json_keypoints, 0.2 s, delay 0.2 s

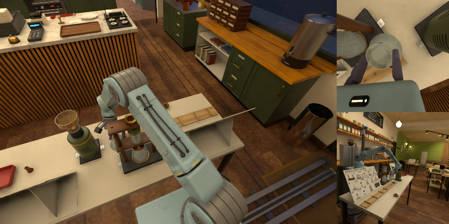R 554 246 115, -42 20 -89, 43 90 0, 55. Base. Camera 14 155 820, 62 -26 -74, -38 -92 0
{"arm": {"points": [604.1, 222.0, 221.3, 537.8, 211.8, 115.0, 570.3, 279.6, 114.8]}, "base": [0.0, 0.0, 0.000]}

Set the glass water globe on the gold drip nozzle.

{"arm": {"points": [627.0, 211.6, 296.9, 563.3, 222.1, 190.5, 606.1, 272.2, 190.2]}}
